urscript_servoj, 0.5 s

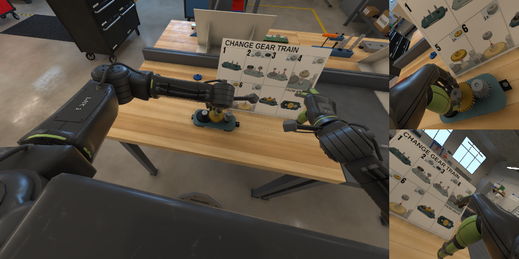R joints 14 56 -21 137 8 -70 57, 474 -267 178, 51 -3 -86, 86 -6 51, 96, tips 15 -12 123, 23 106 124, 6 106 125, -10 40 66, -21 39 60. L joints 78 16 -94 99 40 -87 97, 501 -1 77, 0 -1 -100, -99 -17 0, 18, tips 14 -30 124, 21 -64 126, 4 -62 125, -12 -58 122, -27 -60 110. Torso joints 464. Base. Head 12 58. Camera 90 13 568, 52 11 -85, 21 -98 0
servoj([0.2430, 0.9774, -0.3677, 2.3983, 0.1443, -1.2303, 0.9865]) # right
rq_move(0) # right
set_thumb([0.015, -0.012, 0.123]) # right
set_index([0.023, 0.106, 0.124]) # right
set_middle([0.006, 0.106, 0.125]) # right
set_ring([-0.010, 0.040, 0.066]) # right
set_little([-0.021, 0.039, 0.060]) # right
servoj([1.3602, 0.2782, -1.6450, 1.7254, 0.7019, -1.5223, 1.6892]) # left
rq_move(206) # left
set_thumb([0.014, -0.030, 0.124]) # left
set_index([0.021, -0.064, 0.126]) # left
set_middle([0.004, -0.062, 0.125]) # left
set_ring([-0.012, -0.058, 0.122]) # left
set_little([-0.027, -0.060, 0.110]) # left
set_torso([0.464])
set_base([0.000, 0.000, 0.0000])
set_head([0.2090, 1.0138])

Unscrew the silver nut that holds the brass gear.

servoj([0.2430, 0.9749, -0.3700, 2.3977, 0.1411, -1.2301, 0.9860]) # right
set_little([-0.022, 0.039, 0.059]) # right
servoj([1.3628, -0.0565, -1.6141, 1.2095, 0.9927, -1.9812, 2.4518]) # left
rq_move(245) # left
set_thumb([0.017, -0.044, 0.120]) # left
set_index([0.020, -0.055, 0.124]) # left
set_middle([0.004, -0.060, 0.124]) # left
set_ring([-0.012, -0.059, 0.122]) # left
set_base([0.000, 0.000, 0.0002])
